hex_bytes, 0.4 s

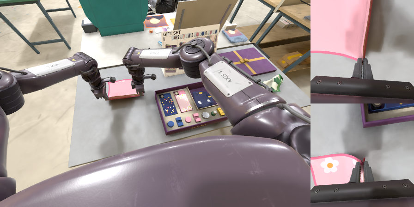R -93 633 438, 0 100 0, 19 0 -98, 8. L -311 631 402, 0 100 -1, 19 -1 -98, 3. Base. Head -14 60. Camera 692, 0 87 50, 100 0 0

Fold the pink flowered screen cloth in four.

81D80F806800800800FFF7F77ED814800800800FFF800800800800800
